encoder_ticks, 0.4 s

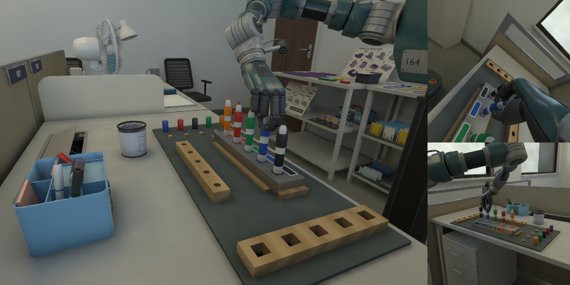R joints 109 44 -124 100 -46 43 121, 501 -73 133, 0 0 -100, 2 100 0, 16, tips 14 33 126, 22 64 124, 3 64 123, -10 40 66, -21 39 59. Torso joints 622. Base. Camera 840 393 304, -38 -85 -36, -92 40 3
3290,2550,638,3188,1528,2538,3425,16,14,33,126,22,64,124,3,64,123,-10,40,66,-21,39,59,622,0,0,2048

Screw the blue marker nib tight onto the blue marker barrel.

3293,2550,634,3189,1525,2534,3433,14,14,32,126,22,65,124,3,65,123,-10,40,65,-21,39,59,622,0,0,2048
